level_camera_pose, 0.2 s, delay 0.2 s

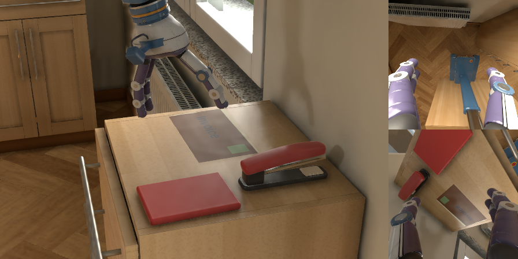R -28 381 872, 27 96 -1, -88 25 41, 126, tips 0 -73 146, 12 72 147, -12 71 147. L -200 258 1489, 0 100 0, 26 0 -97, 126, tips 0 75 145, 12 -74 147, -12 -74 147. Camera 1434, -1 44 90, 100 1 0
R493595468527596499412525541126t500500500i500500500m500500500 L450564622500600500526500403126t500500500i500500500m500500500

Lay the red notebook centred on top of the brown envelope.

R494595458518598497426515565126m500501500
